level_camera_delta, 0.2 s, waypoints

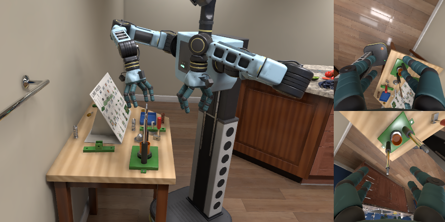R -83 392 1018, 29 93 -23, 62 0 79, 86, tips 19 -51 131, 19 51 131, -19 51 131, -19 -51 131. L 120 340 864, 1 100 0, -93 1 -37, 54, tips 18 35 131, 19 -35 131, -19 -36 131, -19 35 131. Base. Camera 1455, 2 39 92, 100 -6 0

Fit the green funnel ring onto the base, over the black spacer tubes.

R475477552502499502502t500500500i500501500m500501500r500499500 L500500500500500500500i500500500m500501500r500500500
